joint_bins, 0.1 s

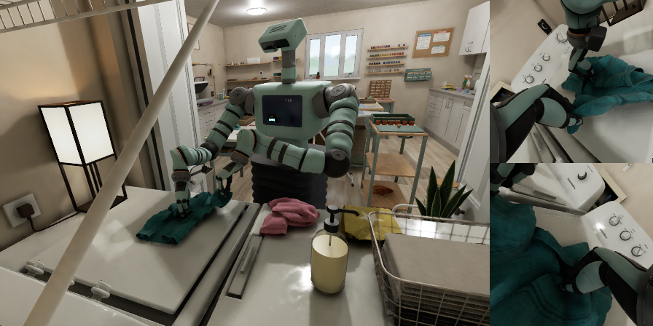R joints 39 19 -19 82 60 -86 19, 563 -121 28, -1 0 -100, 82 57 0, 0, tips 12 29 106, 18 40 105, 6 42 106. L joints 55 23 -56 106 56 -105 98, 463 -22 87, 5 -5 -100, -97 21 -6, 0, tips 13 -32 106, 19 -42 106, 5 -40 107. Torso joints 342. Base. Camera 1013 470 470, -76 -55 -35, -57 82 -6

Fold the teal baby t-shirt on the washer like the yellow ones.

127 129 129 131 128 127 130 0 128 128 128 128 128 128 128 128 128 128 128 128 128 128 128 128 0 128 128 128 128 128 128 128 128 128 128 128 128 128
